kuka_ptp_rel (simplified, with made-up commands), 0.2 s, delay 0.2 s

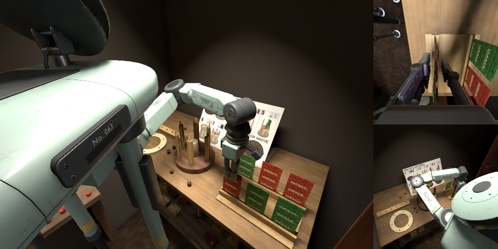R joints 14 102 75 124 71 96 -20, 301 -371 157, 0 0 -100, 86 -51 0, 22. Torso joints 613. Base. Camera -148 -327 631, 83 21 -52, 20 -98 -7

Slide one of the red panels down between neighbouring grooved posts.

PTP_REL {A1 -0.02, A2 -0.27, A3 0.67, A4 0.28, A5 0.60, A6 -0.44, A7 -0.09}
